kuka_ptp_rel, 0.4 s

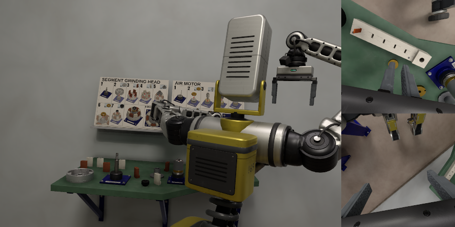R joints 140 33 -78 100 -37 115 -96, 255 -115 424, 0 0 -100, 0 100 0, 110. L joints 108 55 -109 101 -81 85 -69, 449 274 115, 0 1 -100, -93 38 1, 14. Torso joints 392. Base. Camera -714 -283 418, 81 58 -7, 58 -81 5

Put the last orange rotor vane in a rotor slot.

L: PTP_REL {A1 -5.45, A2 -16.40, A3 0.65, A4 -18.16, A5 1.73, A6 -3.21, A7 -10.28}
